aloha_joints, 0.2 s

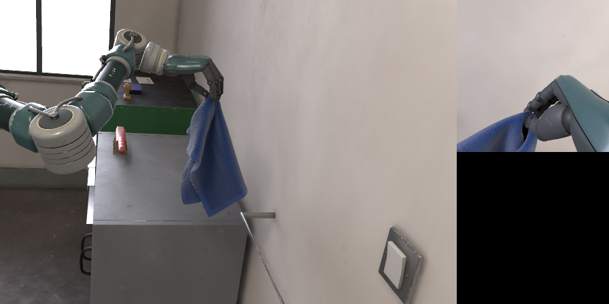R joints 99 97 -77 121 29 -85 67, 450 -550 1327, 37 -50 -78, 48 -62 62, 0, tips 16 38 124, 21 53 126, 4 51 125, -12 47 122, -27 49 109. Torso joints 802. Camera -550 -1193 1650, 80 47 -36, 54 -83 12
[1.736, 1.694, -1.337, 2.115, 0.500, -1.477, 1.169, 0.00, 0.016, 0.038, 0.124, 0.021, 0.053, 0.126, 0.004, 0.051, 0.125, -0.012, 0.047, 0.122, -0.027, 0.049, 0.109, 0.802]

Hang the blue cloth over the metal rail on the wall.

[1.785, 1.744, -1.337, 2.020, 0.522, -1.356, 1.065, 0.00, 0.021, 0.079, 0.100, 0.019, 0.027, 0.113, 0.005, 0.040, 0.119, -0.012, 0.048, 0.122, -0.027, 0.049, 0.109, 0.799]
